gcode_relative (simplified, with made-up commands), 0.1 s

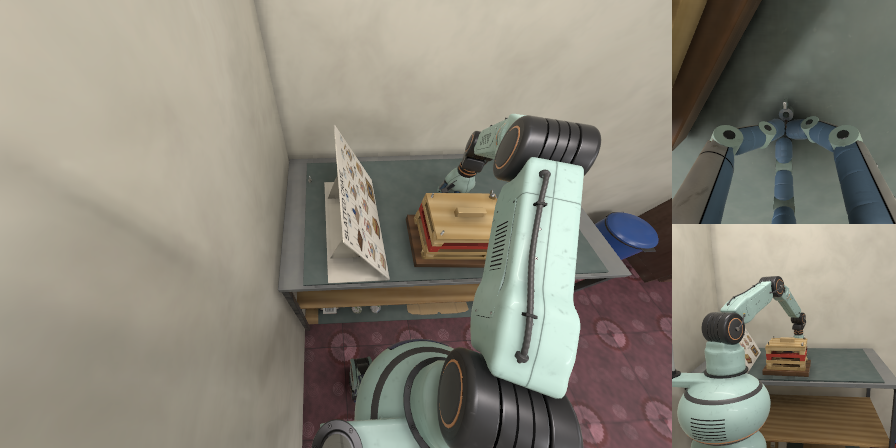R 580 -246 26, 0 0 -100, 100 8 0, 7, tips 0 -7 144, 7 6 143, -16 9 146. Base. Camera 38 206 737, 54 -3 -84, -5 -100 0

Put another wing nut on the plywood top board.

G91 G1 X0.0 Y0.0 Z5.2 A0.0 B0.0 C0.0 S0.0
